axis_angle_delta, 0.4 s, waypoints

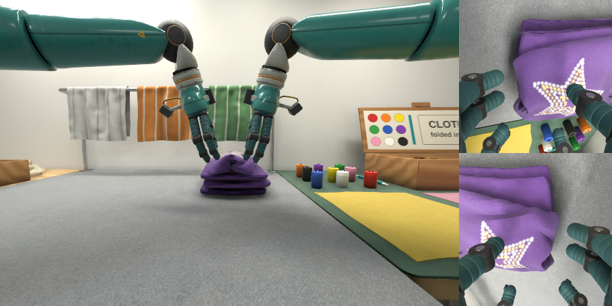R 586 -51 902, 26 23 -94, -96 1 -27, 62, tips 0 -40 146, 12 39 146, -12 39 147. L 588 42 903, 26 -29 -92, 96 -1 27, 61, tips 0 40 146, 12 -39 147, -12 -39 146. Base. Head 0 5. Camera 182 0 928, 100 0 -9, 0 -100 0

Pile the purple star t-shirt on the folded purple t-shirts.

right position: 0.9 1.6 -4.1; rotation: -0.21 -0.98 -0.06 9.6; gripper: 6.2; thumb: 0.0 0.0 0.0; index: 0.0 0.0 0.0; middle: 0.0 0.0 0.0
left position: 0.4 -0.9 -3.9; rotation: -0.35 -0.93 -0.14 10.2; gripper: 6.2; thumb: 0.0 0.0 0.0; index: 0.0 0.0 0.0; middle: 0.0 0.0 0.0
base: 0.0 0.0 0.0
head: 0.1 0.0
